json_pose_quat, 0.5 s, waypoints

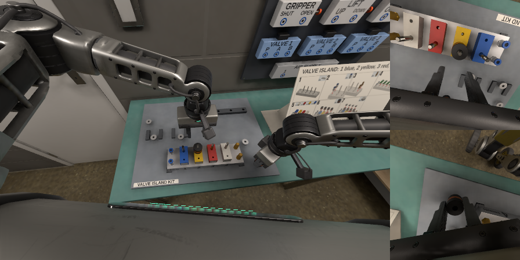R 287 -224 870, 0 0 -100, -62 79 0, 31. L 348 14 936, 0 0 -100, -15 99 0, 41. Base. Head 4 57. Camera 109 4 1330, 54 4 -84, 7 -100 0
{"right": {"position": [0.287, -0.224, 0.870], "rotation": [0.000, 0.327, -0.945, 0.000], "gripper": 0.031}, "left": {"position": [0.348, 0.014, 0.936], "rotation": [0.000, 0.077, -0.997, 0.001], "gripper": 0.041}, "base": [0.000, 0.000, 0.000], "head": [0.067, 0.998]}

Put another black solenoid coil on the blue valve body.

{"right": {"position": [0.318, -0.114, 0.962], "rotation": [0.001, 0.112, -0.994, 0.002], "gripper": 0.000}, "left": {"position": [0.497, 0.041, 0.905], "rotation": [0.001, 0.077, -0.997, 0.001], "gripper": 0.047}}
